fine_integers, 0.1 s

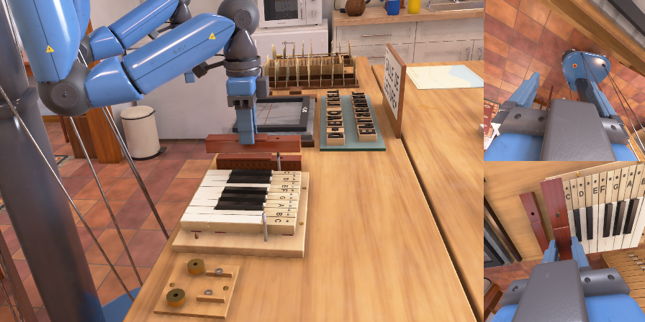R 387 -200 990, 0 0 -100, -35 -94 0, 29. L 300 300 1010, 0 0 -100, 0 -100 0, 94. Base. Camera 267 -950 1294, 12 89 -43, 98 -17 -9
38693,-19990,98999,30909,-5509,13,2855,30007,29998,100984,31393,-38,22,9400,0,0,0

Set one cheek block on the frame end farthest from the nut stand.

38790,-20040,98574,30912,-5510,18,2061,29996,29979,100995,31393,-38,21,9400,12,15,0
